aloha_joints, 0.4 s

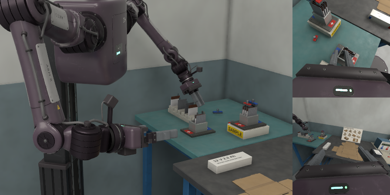R joints 5 113 -80 110 68 49 -105, 341 -375 352, 61 78 -14, 79 -58 21, 110. L joints 54 101 -105 91 -5 23 -112, 365 551 135, 56 -24 -80, -38 -92 1, 21. Torso joints 923. Base. Camera 532 -1297 732, -22 93 -29, 97 23 1
[0.938, 1.766, -1.837, 1.596, -0.084, 0.400, -1.953, 0.19, 0.094, 1.978, -1.393, 1.926, 1.180, 0.853, -1.841, 1.00, 0.923, 0.000, 0.000, 0.000]

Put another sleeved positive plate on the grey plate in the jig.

[1.019, 1.831, -1.937, 1.815, -0.029, -0.194, -1.397, 0.19, 0.094, 1.978, -1.390, 1.926, 1.176, 0.852, -1.840, 1.00, 0.923, 0.000, 0.000, 0.000]
